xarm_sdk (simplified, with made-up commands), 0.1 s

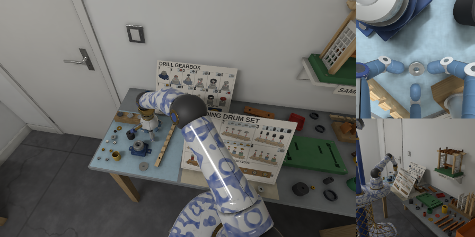R 485 408 15, 0 0 -100, 91 41 0, 40, tips 0 -28 133, 24 14 133, -24 14 133. Base. Camera 15 167 781, 61 13 -78, 20 -98 0
arm.set_servo_cartesian([484.6, 407.7, 15.3, -180.0, 0.1, 114.1])
arm.set_gripper_position(237)
arm.move_thumb(0.0, -27.8, 132.7)
arm.move_index(24.2, 14.1, 132.6)
arm.move_middle(-24.1, 13.7, 132.6)
base.move(0.0, 0.0, 0.0)

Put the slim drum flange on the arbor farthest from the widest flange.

arm.set_servo_cartesian([483.8, 407.7, 0.0, -180.3, 0.0, 114.2])
arm.move_thumb(0.0, -27.5, 133.0)
arm.move_index(24.1, 14.0, 132.5)
arm.move_middle(-23.4, 14.1, 132.6)
base.move(0.2, -0.2, 0.0)
